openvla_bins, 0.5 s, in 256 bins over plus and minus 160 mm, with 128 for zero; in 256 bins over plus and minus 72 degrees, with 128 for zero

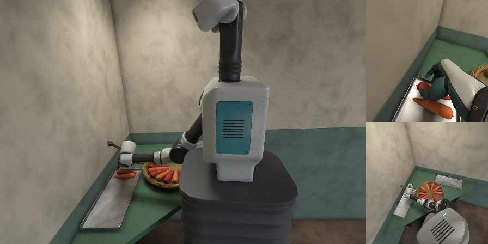R -388 264 1228, -43 85 32, 2 -34 94, 19, tips 15 23 124, 16 71 125, 6 44 74, -10 40 66, -21 40 59. Base. Camera 717, -5 -94 -34

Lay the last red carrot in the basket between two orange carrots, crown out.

130 157 140 128 130 129 52 128 128 128 128 128 128 128 128 128 128 128 128 128 128 128 128 128 128
